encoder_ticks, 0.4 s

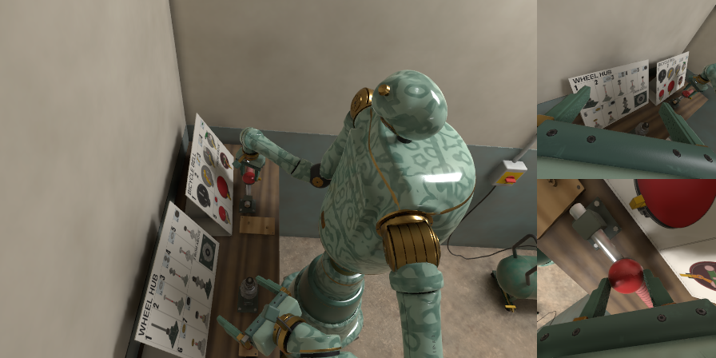R joints 15 -8 24 97 37 -135 139, 390 -321 91, 0 1 -100, 91 -41 0, 53. L joints -17 56 39 131 -105 73 -40, 384 334 433, 68 -58 -44, -65 -76 0, 110. Torso joints 509. Base. Camera 383 608 1177, -5 -64 -76, -100 -1 8
2224,1952,2318,3152,2472,511,3634,53,1849,2682,2489,3542,849,2874,1589,110,509,0,0,2048

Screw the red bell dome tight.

2232,1944,2329,3149,2458,512,3762,49,1851,2684,2487,3541,849,2873,1591,110,509,0,0,2048
